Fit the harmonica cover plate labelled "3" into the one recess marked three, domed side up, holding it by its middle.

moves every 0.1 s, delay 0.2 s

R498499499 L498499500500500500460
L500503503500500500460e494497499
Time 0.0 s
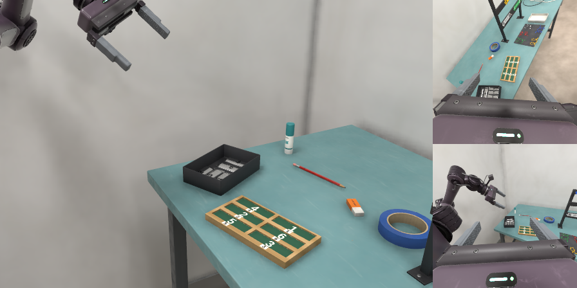C524 R424522380551517585586502448110e362559272 L468543456573565479446536424110e377540514

L504508508499500501460e483494498
R498500500 L508516515498500503500e473490496
L512523523497500504460e476490496
L515527529496500504460
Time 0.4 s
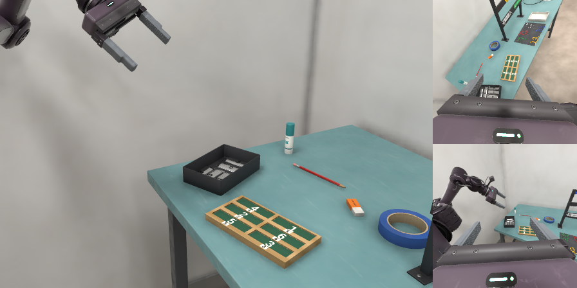C524 R424522380551517585586502448110e362559272 L471547460571567478445534424080e370537513

L517530532496500505460
L518532532496500505460
L518533532496500505463
L517532531497500505500e511498503
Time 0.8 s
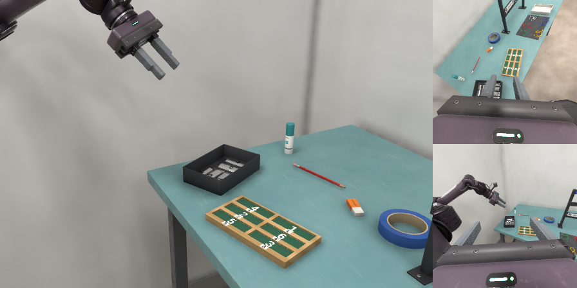C524 R424522380551517585586502448110e362558272 L479561474566571473442524422023e366535512

L517532531497499505500e515499503
L518531531496499505500e518496504
L518531532496500505500e522496504
L517532532497500505500e525498503
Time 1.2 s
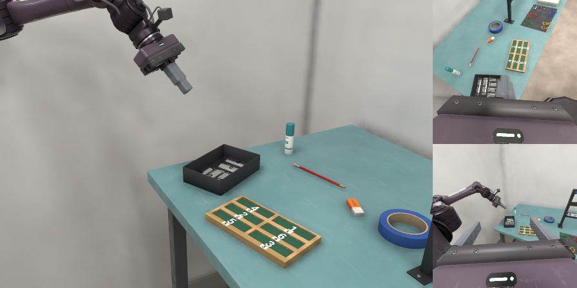C524 R424522380551517585586502448110e362559272 L487576488560574469441515421000e372534514

L517532531497500505500
L517531531496500505500
L517530531496499505500
L518531532497499505500
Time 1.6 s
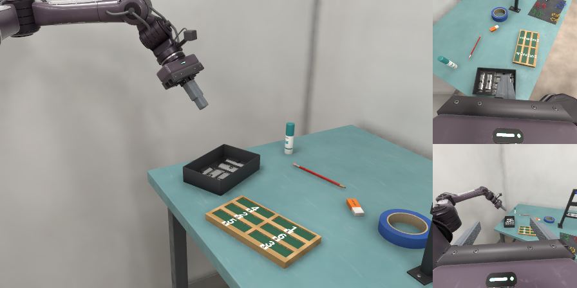C524 R424522380551517585586502448110e362559272 L496590502553577464439505421000e384532515

L518532531497500506500
L517533528497500505500
L516535523498499504500
L513533517499499503500
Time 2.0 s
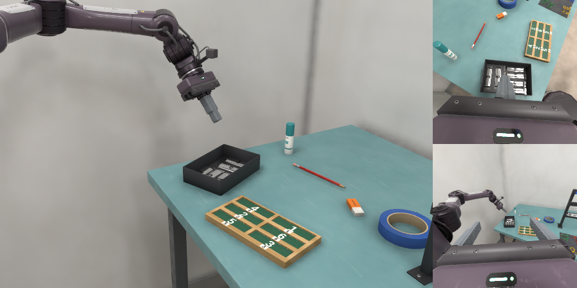C524 R424522380551517585586502448110e362559272 L504606516546579459439495421000e403532512

L510530510499500501500
L506523504
L502514501500499500500
L500506500
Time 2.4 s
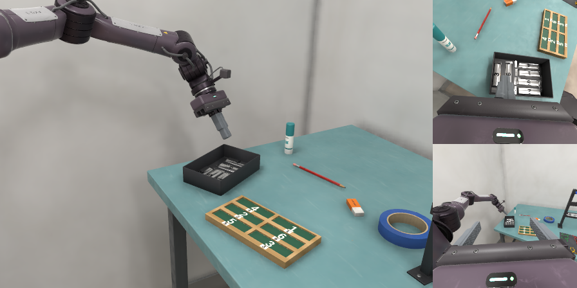C524 R424522380551517585586502448110e362559272 L510619521544579458439491421000e417535507

L500503499
hold
hold
hold
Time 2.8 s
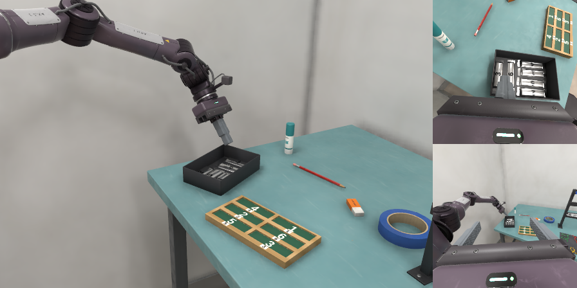C524 R424522380551517585586502448110e362559272 L510622521544579458440491420000e418536507

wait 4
L498498499
L497497499
hold
hold
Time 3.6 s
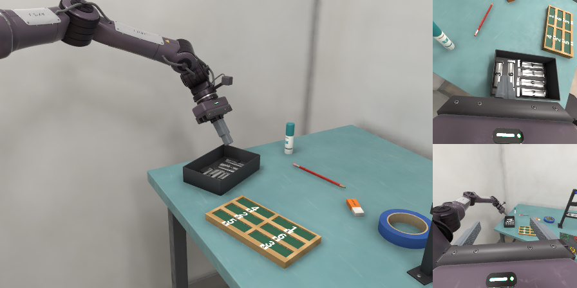C524 R424522380550517585586502448110e362559272 L510622521544579458440491420000e417536507

hold
L504505497
L510512494
L513517493
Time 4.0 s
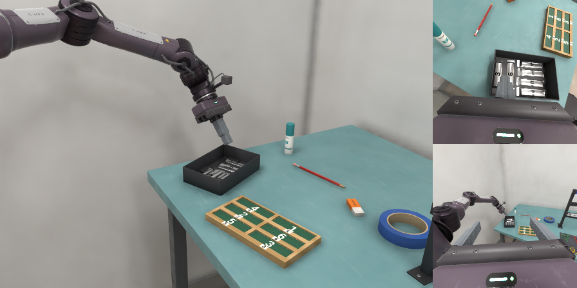C524 R424522380550517585586502448110e362559272 L511622521544579458440491420000e418536506

L513518494
L509516495
L505513497
L501509499
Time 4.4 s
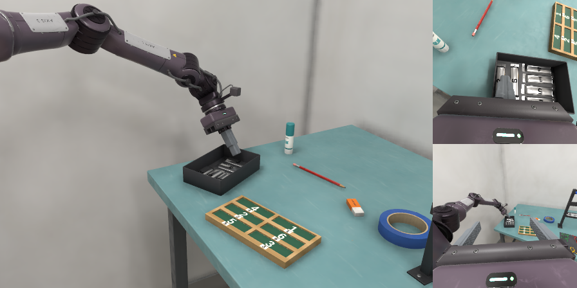C524 R424522380551517585586502448110e362559272 L517631518544580458440491421000e425540502

L499505499
L499502500
hold
hold
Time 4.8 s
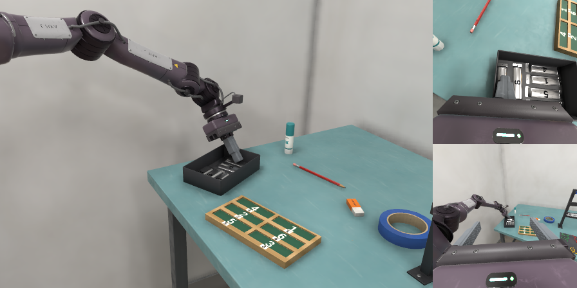C524 R423522380550517585586502448110e362559272 L517634518544579458440491420000e427543501

hold
hold
L498499499
L496499496
L494500494
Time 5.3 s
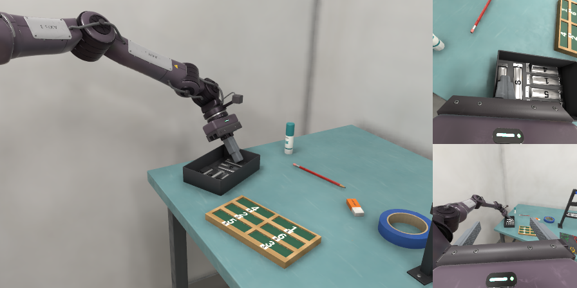C524 R424522380551517585586502448110e362559272 L517634518544579458440491420000e427543501

L494500492
L494500492
L494500493
L494500493
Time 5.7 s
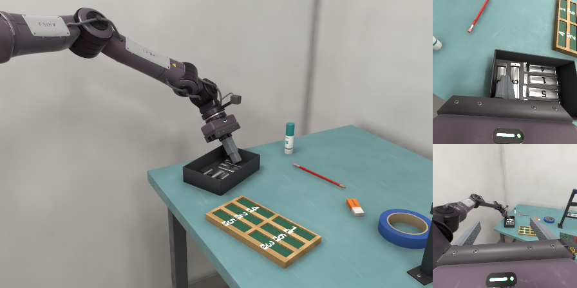C524 R424522380550517585586502449110e362559272 L516634516544579458440492420000e424541503

hold
hold
hold
hold
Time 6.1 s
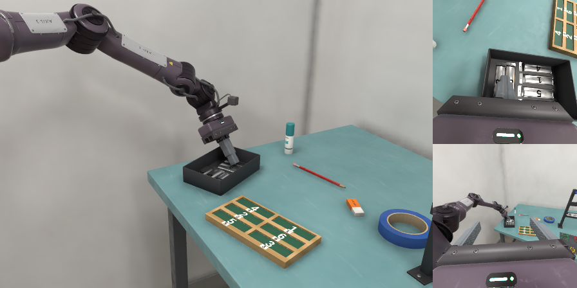C524 R424522380551517585586502448110e362559272 L514634514544579458440491420000e423540504

hold
L498499498
hold
L499497498501500499500
L500495499503500498500
L501495501505500496500
